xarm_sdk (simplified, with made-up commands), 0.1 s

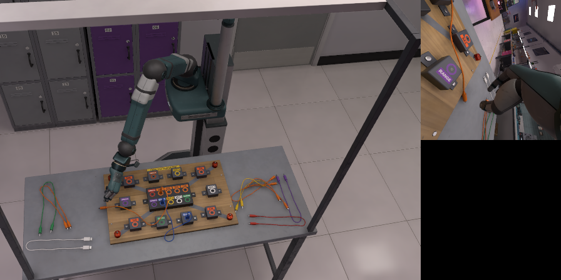R 501 507 100, 52 0 -85, 14 99 9, 17, tips 15 25 124, 15 69 126, 6 44 74. Base. Camera 459 1627 1846, -22 -60 -77, -97 22 10
arm.set_servo_cartesian([500.8, 507.0, 100.2, 173.8, 30.8, 168.5])
arm.set_gripper_position(146)
arm.move_thumb(15.0, 24.8, 124.3)
arm.move_index(15.3, 68.7, 125.7)
arm.move_middle(6.3, 44.0, 74.3)
base.move(0.0, 0.0, 0.0)

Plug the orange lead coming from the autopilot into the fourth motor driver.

arm.set_servo_cartesian([516.7, 509.6, 62.6, 176.1, 35.0, 173.3])
arm.set_gripper_position(150)
arm.move_thumb(15.2, 24.3, 124.3)
arm.move_index(15.2, 68.9, 125.7)
arm.move_middle(6.2, 43.9, 74.3)
